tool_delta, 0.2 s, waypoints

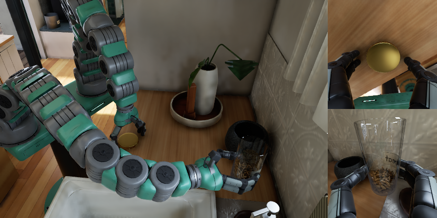R 223 533 426, 94 14 31, 31 0 -95, 62, tips 0 -39 145, 12 40 147, -12 40 146. L -130 670 669, 0 100 0, -74 0 -67, 100, tips 0 59 145, 12 -58 147, -12 -58 147. Camera 1600, 0 62 79, 100 -1 0

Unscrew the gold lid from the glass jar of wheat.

R501500500500500500485t500535489i500469492m500468491 L500500478500500500501t500501500i500500500m500500500
